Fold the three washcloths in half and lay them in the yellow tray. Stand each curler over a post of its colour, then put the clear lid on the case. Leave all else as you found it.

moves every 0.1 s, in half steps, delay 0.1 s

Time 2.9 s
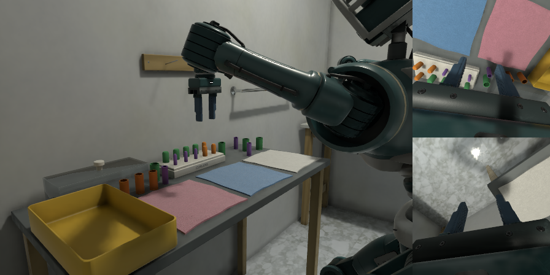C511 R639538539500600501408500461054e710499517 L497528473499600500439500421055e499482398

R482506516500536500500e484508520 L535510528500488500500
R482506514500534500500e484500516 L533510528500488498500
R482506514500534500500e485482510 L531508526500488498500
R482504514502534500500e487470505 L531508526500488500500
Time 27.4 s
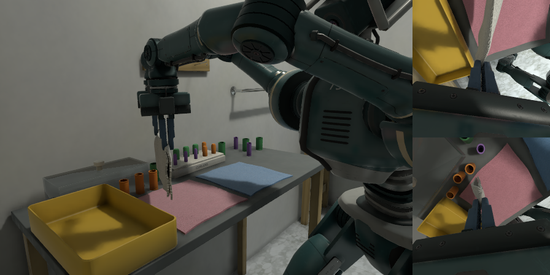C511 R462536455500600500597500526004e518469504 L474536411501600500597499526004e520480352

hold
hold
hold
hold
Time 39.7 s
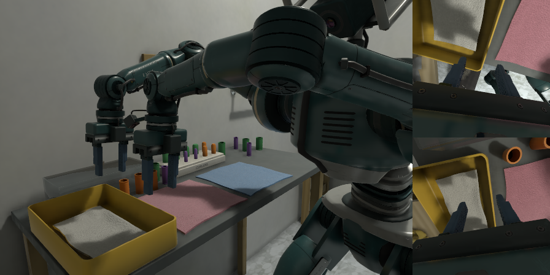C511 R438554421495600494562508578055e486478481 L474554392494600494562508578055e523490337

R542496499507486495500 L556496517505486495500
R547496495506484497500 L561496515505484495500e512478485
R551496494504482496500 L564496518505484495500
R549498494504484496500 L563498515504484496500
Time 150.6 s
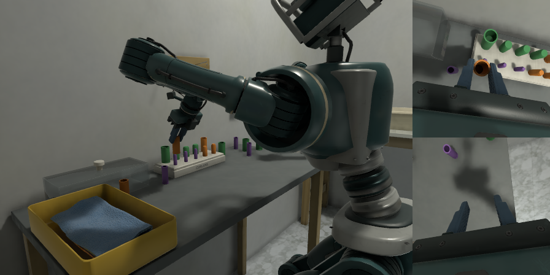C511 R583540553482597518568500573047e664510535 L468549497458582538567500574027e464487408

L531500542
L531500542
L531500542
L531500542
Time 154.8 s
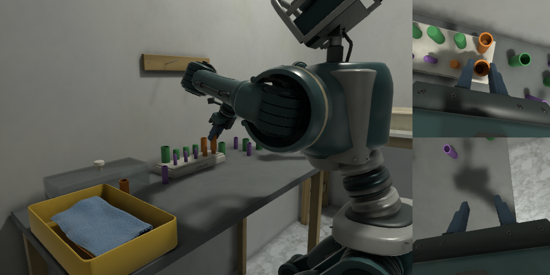C511 R583540553481597518568500573047e664510535 L502558542458582539567500574027e492497455

L500510500
L498510500
L500510500
L500510500
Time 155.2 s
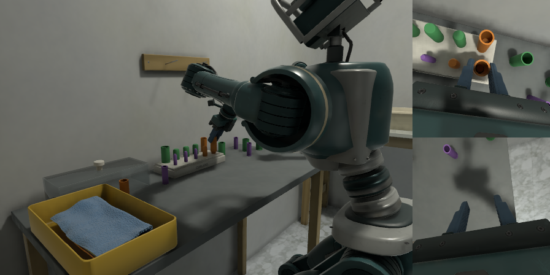C511 R583540553482597518568500573047e664510535 L502560542458582539567500574027e492498455

L500510500
L500510500
L500510500
L500510500
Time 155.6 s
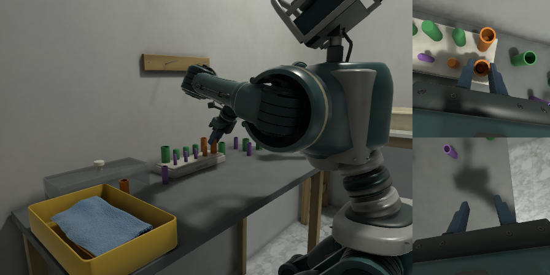C511 R583540553481597518568500573047e664510535 L502562542458582539567500574027e492499456

L500510500
L500500500
hold
hold
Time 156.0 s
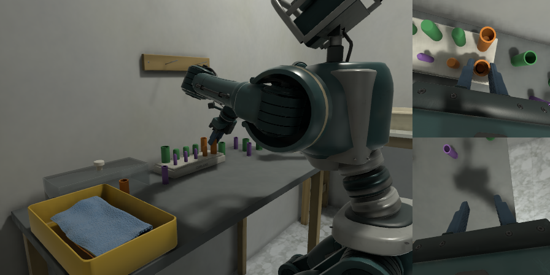C511 R583540553481597518568500573047e664510535 L502562542458582539567500574027e492499456

hold
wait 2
L500500500500500500510
L500500500500500500509
hold
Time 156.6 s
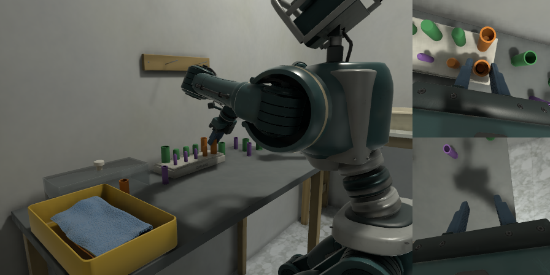C511 R583540553481597518568500573047e664510535 L502562542458582539567500574036e492499456

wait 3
L500496500
L502490498
L502484498
L502482498
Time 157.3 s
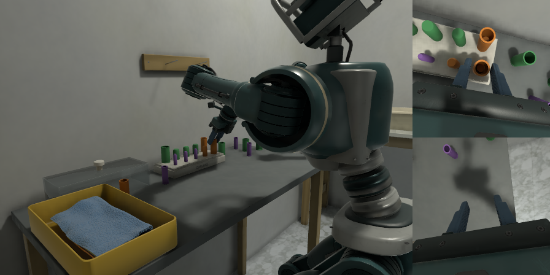C511 R583540553482597518568500573047e664510535 L502561542458582539567500574036e492498455

L502480496
L501476492500500500503
L497474488
L494474481
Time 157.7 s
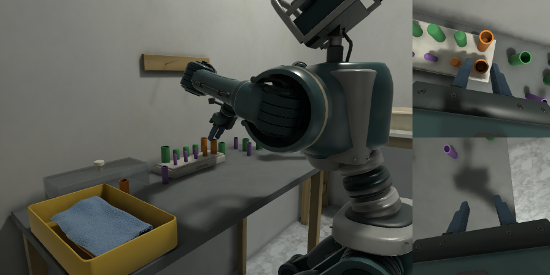C511 R583540553481597518568500573047e664510535 L503556541458582539567500574036e492496454

L489484475
L483492470
L478496465
L474496461
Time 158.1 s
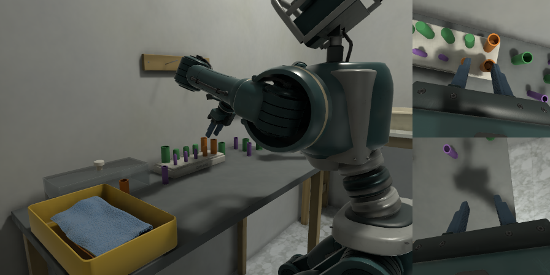C511 R583540553481597517568500573047e664510535 L500552535458582539567499574039e486492448

L471496458
L467498456
L463498453
L463498451
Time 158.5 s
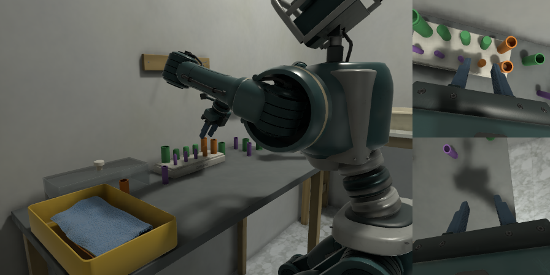C511 R583540553481597517568500573047e664510535 L494552526458582539567499574039e480490442

L465498454
L467500454e473490455
L467500456e477490455
L467500456e477494453
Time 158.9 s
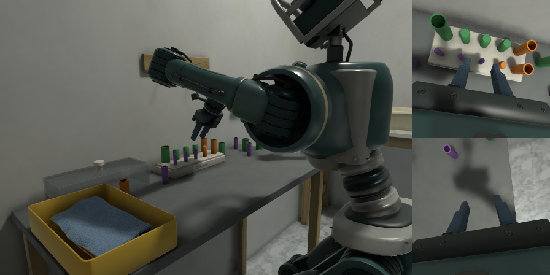C511 R583540553481597518568500573047e664510535 L486551516458582539567499574039e473489431

L469502456
L469502456
L469502456
L469502456
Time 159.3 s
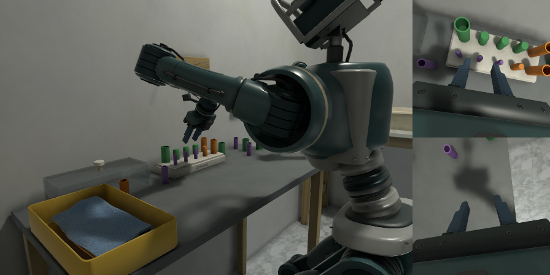C511 R583540553481597517568500573047e664510535 L479552506458582539567499574039e467488421

L469504456
L469504456
L469504458e488502450
L469504458e490500448
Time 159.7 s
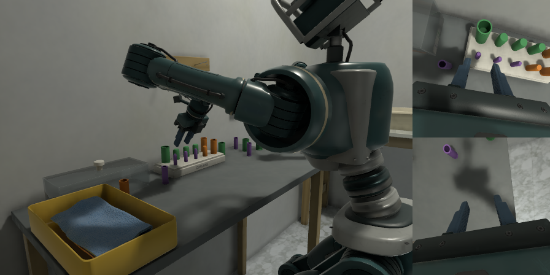C511 R583540553481597518568500573047e664510535 L471552495458582539567499574039e463489407

L469504456e492504449
L469504456
L469506456
L469506458
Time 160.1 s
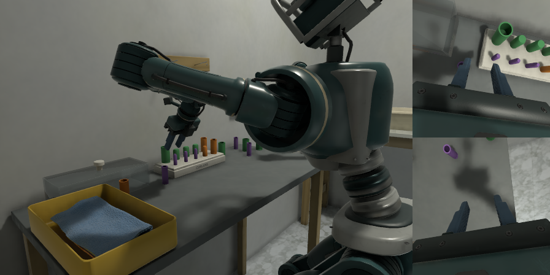C511 R583540553481597517568500573047e664510535 L464553486458582539567500574039e461491394

L469504458
L467504458
L467506458e503508444
L467506458
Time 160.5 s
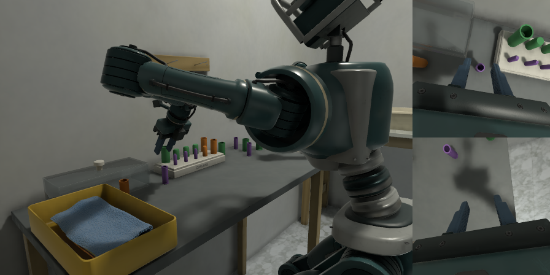C511 R583540553481597517568500573047e664510535 L458554477458582539567500574039e461494385

L467504458
L467506458
L466504460
L464504460
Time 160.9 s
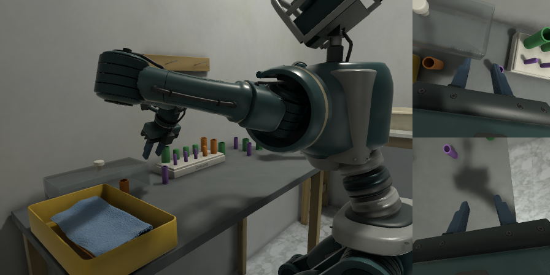C511 R583540553481597517568500573047e664510535 L449556467458582539567500574039e462498371

L465504458
L466506460
L468506464
L472506466e514508467
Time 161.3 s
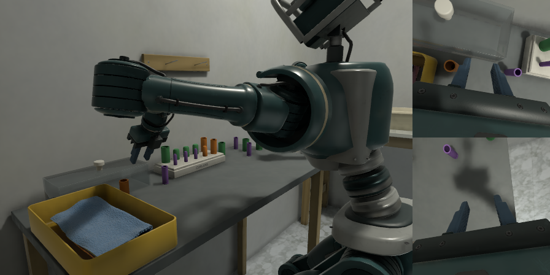C511 R583540553481597518568500573047e664510535 L441557458458582539567500574039e465502361

L475506471
L479506475
L482510478
L486510480
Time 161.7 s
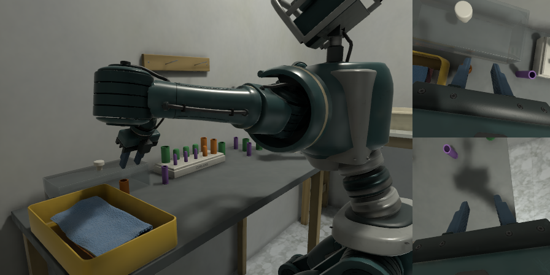C511 R583540553481597518568500573047e664510535 L436558451458582539567500574039e468504356

L488512484
L489512487
L493510489500502500500
L495508493
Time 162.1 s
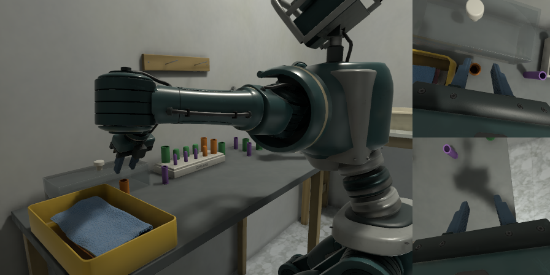C511 R583540553481597518568500573047e664510535 L434561448458582539567500574039e469506354

hold
hold
L500500500
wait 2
L500502498
L500506498
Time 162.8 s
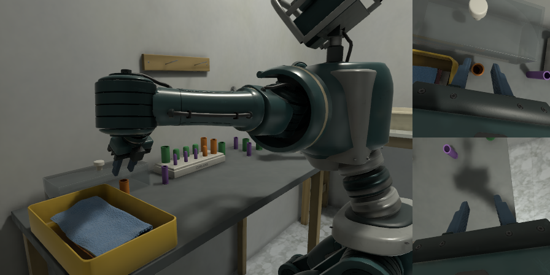C511 R583540553481597518568500573047e664510535 L433562448458582539568500573039e469506353

L500510498
L500516498
L500522498
L500526498500498502500
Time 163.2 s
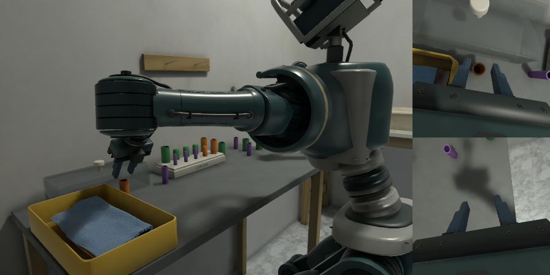C511 R583540553481597518568500573047e664510535 L433565447458582539568500573039e469507353

L500528500
L500528500
L498524498
L500518500
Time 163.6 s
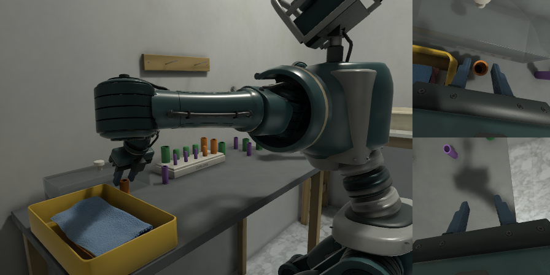C511 R583540553482597518568500573047e664510535 L433571447457582538567501574039e468508354

L500508500
hold
hold
hold
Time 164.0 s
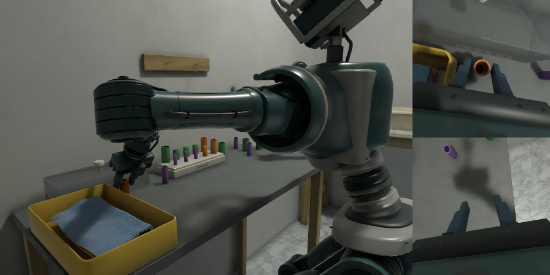C511 R583540553481597518568500573047e664510535 L433572447457582538567501574039e468509354

L500500500500500500495
hold
L500500500500500500495
hold
L500500500500500500495
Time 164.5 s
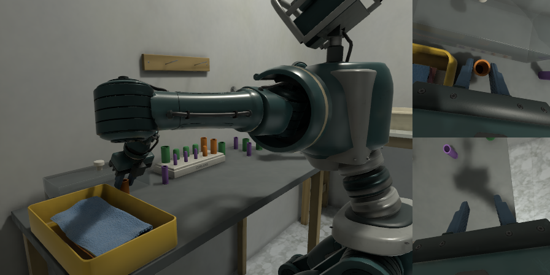C511 R583540553481597518568500573047e664510535 L433572447457582538567501574030e468509354

hold
L500500500500500500495
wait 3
L500496500
L500492500
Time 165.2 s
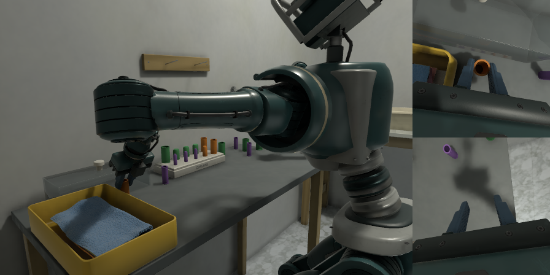C511 R583540553481597518568500573047e664510535 L433572447457582538567501574027e468509354

L500488500
L500484500
L500480500
L500476500
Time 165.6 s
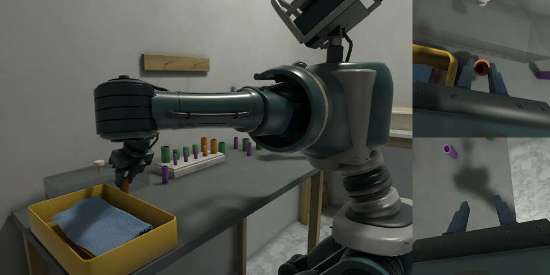C511 R583540553482597518568500573047e664510535 L433570447457582538567501574026e469508353

L500472500
L500470502
L500466502
L502462502
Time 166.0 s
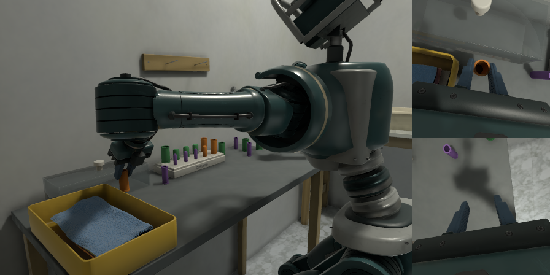C511 R583540553481597518568500573047e664510535 L433564447457582538567501574026e469508352

L502460504
L503458508
L508458515
L516460522
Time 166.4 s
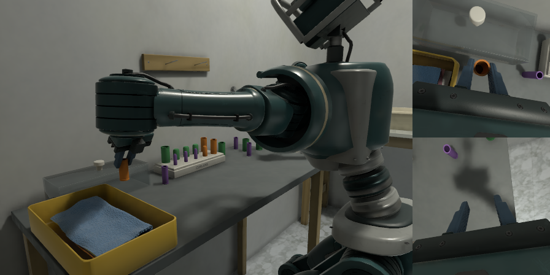C511 R583540553482597518568500573047e664510535 L434555448457582539567500574026e469506352

L521474529
L522488533
L524498535
L524500535
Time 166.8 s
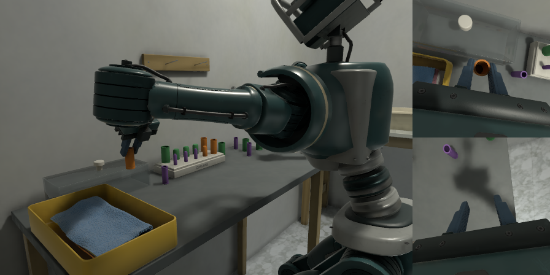C511 R583540553482597518568500573047e664510535 L438549455457582538567500574026e466502359

L526500535
L526500537
L528500539e487482541
L528500539e489480543
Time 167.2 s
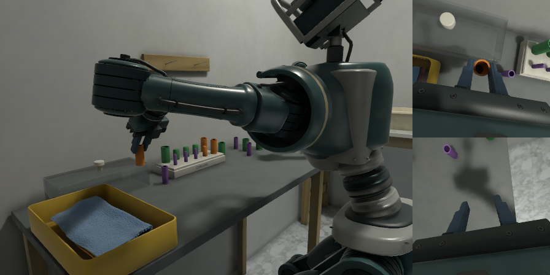C511 R583540553482597518568500573047e664510535 L443549462457582539567500574026e464500366

L528500539500502498500e491482543
L528500539e493484545
L529500542
L529500542
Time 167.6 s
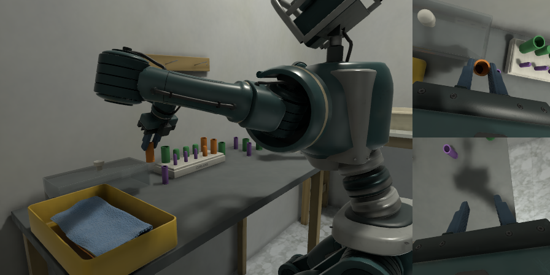C511 R583540553482597518568500573047e664510535 L450549471458582539568500574026e462496375

L529500542
L529500544
L529500544
L531500544e502484555
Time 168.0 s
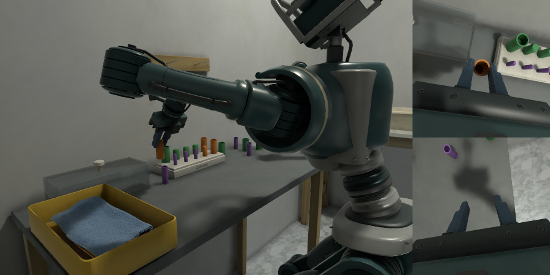C511 R583540553482597518568500573047e664510535 L456549480458582539568500574026e461493387

L531500544
L531500544
L531500542
L531498544
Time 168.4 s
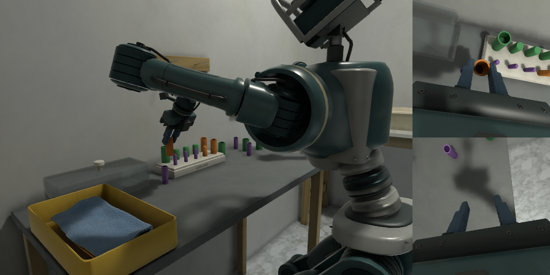C511 R583540553482597518568500573047e664510535 L464549491458582539568500574026e462490402

L529500544
L529500544
L531500544e516492552
L531500544e518490550
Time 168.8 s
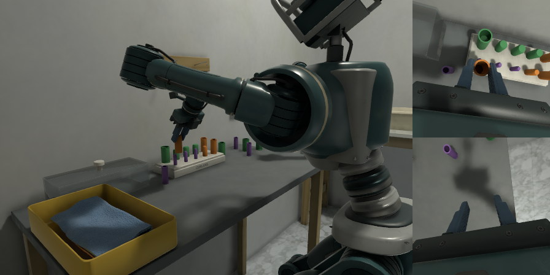C511 R583540553482597518568500573047e664510535 L471549501458582539568500574026e464489414

L529500542
L529500542
L529498542
L529498542
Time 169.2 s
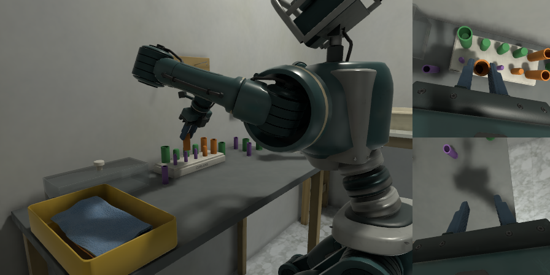C511 R583540553482597518568500573047e664510535 L478549510458582539568500574026e469489424

L529500542
L527500541
L526500537
L524500535
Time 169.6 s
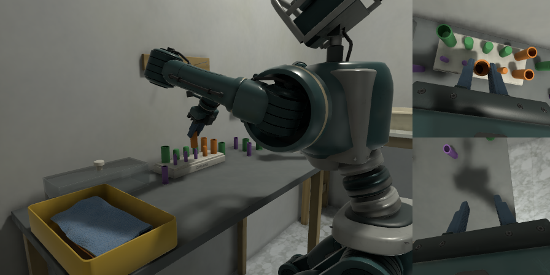C511 R583540553482597518568500573047e664510535 L483549518458582539568500574026e472490431

L522500533
L521500529
L517500524
L516500522
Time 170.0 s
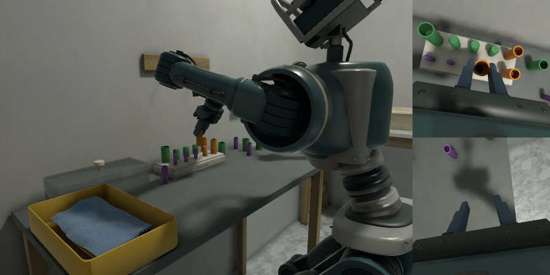C511 R583540553482597518568500573047e664510535 L488549526458582539568500574026e477491439

L514500520
L512502518
L509506513e513498514
L507510511
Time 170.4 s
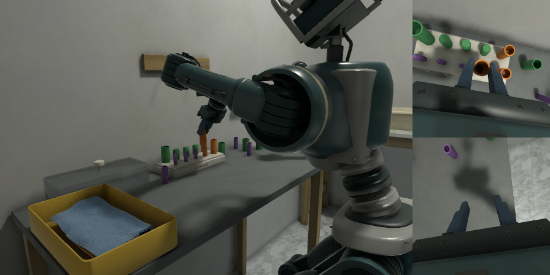C511 R583540553482597518568500573047e664510535 L492549530458582539568500574026e481491444

L505510509
L505508507
hold
hold
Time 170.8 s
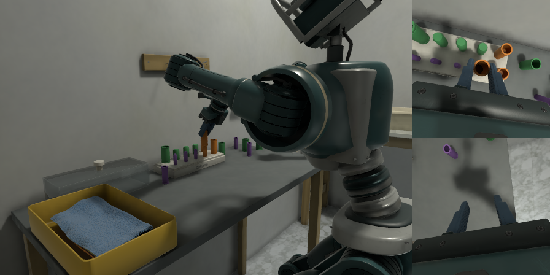C511 R583540553482597518568500573047e664510535 L493551532458582539568500573026e482492445

hold
L500502500
L500506502
L500508502500498500500
L500510500
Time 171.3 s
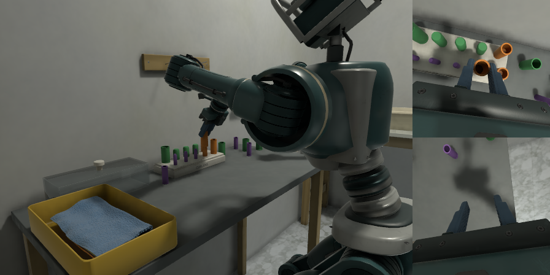C511 R583540553482597518568500573047e664510535 L493552532458582539567500574026e482493445

L500510500
L500510500
L500510500
L500512500
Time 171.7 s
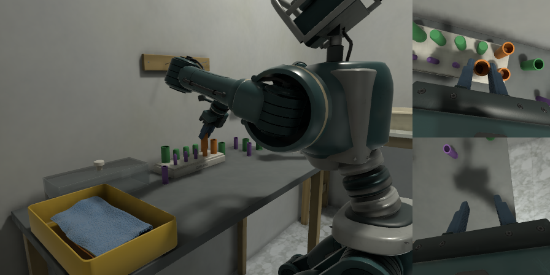C511 R583540553481597518568500573047e664510535 L493554532458582539567500574026e482494446

L500512500
L500510500
L502510500
L502510500
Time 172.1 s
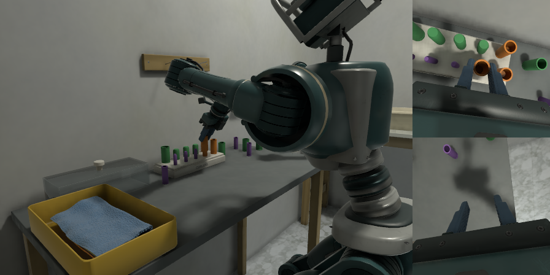C511 R583540553481597518568500573047e664510535 L493557532458582539567500574026e482495446

L500510500
L500510500
L500512500
L500512500
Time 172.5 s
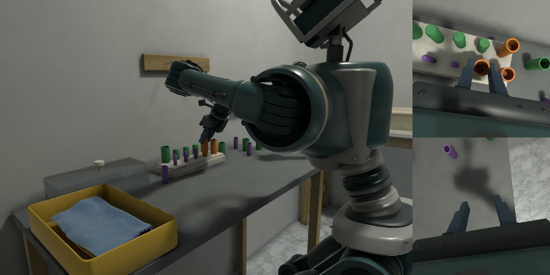C511 R583540553481597518568500573047e664510535 L493559532458582539567500574026e482496446

L500510500
L500510500
L500510500
L500510500
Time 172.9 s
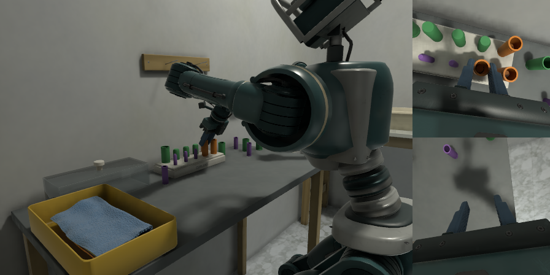C511 R583540553481597518568500573047e664510535 L493561532458582539567500574026e482497447

L500512500
L500512500
L500500500
hold
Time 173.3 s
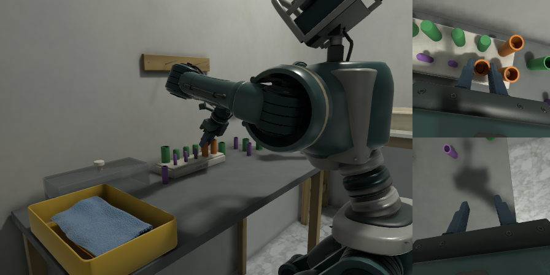C511 R583540553481597518568500573047e664510535 L493562532457582539567500574027e482498447

hold
hold
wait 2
L500500500500500500510
L500500500500500500508
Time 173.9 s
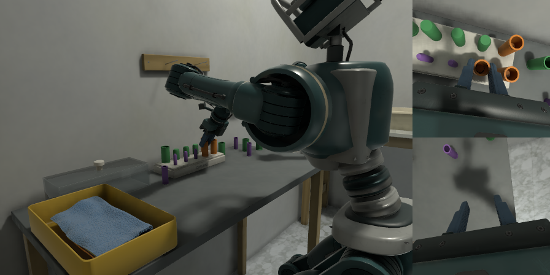C511 R583540553481597518568500573047e664510535 L493562532458582539567500574026e482498447

hold
hold
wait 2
L500496498
L500490498
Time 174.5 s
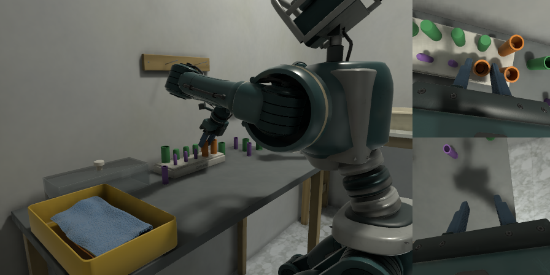C511 R583540553481597518568500573047e664510535 L493562532458582539567500574034e482498447

L502482498
L504478496
L503474494
L499470490500500500497
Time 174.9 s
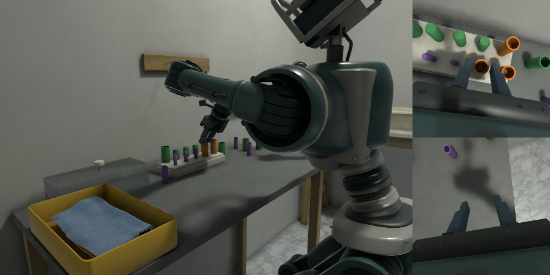C511 R583540553481597518568500573047e664510535 L494557531458582539567500574034e482495446

L494474481
L489482473
L486490468
L482496466
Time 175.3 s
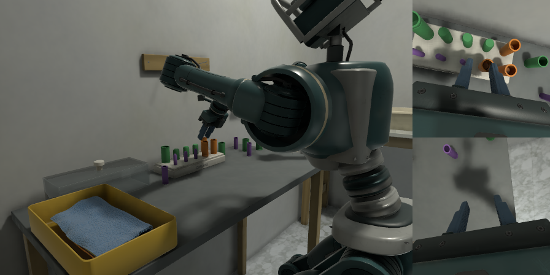C511 R583540553481597518568500573047e664510535 L492553527458582539567499574031e479493442

L478500461498500500500
L475500459
L473500459
L473500459
